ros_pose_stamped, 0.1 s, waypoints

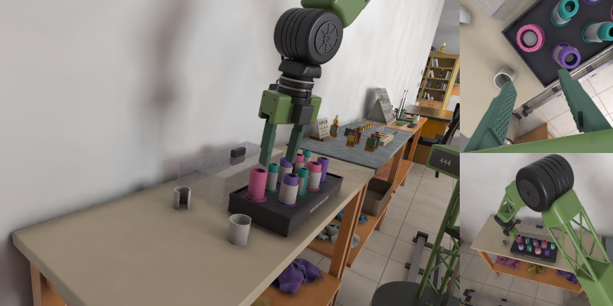R 837 72 149, 2 -10 -100, -96 -27 1, 59. Base. Camera 1114 600 332, -30 -91 -29, -95 28 11
pose: {position: {x: 0.8366, y: 0.0724, z: 0.1490}, orientation: {x: 0.795, y: -0.604, z: 0.037, w: 0.034}}
gripper: {position: 0.0587}
base: {forward: 0.0000, left: 0.0000, turn_left: 0.000}

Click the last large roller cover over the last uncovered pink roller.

pose: {position: {x: 0.8658, y: 0.0885, z: 0.1395}, orientation: {x: 0.826, y: -0.563, z: 0.026, w: 0.024}}
base: {forward: 0.0004, left: 0.0007, turn_left: 0.000}
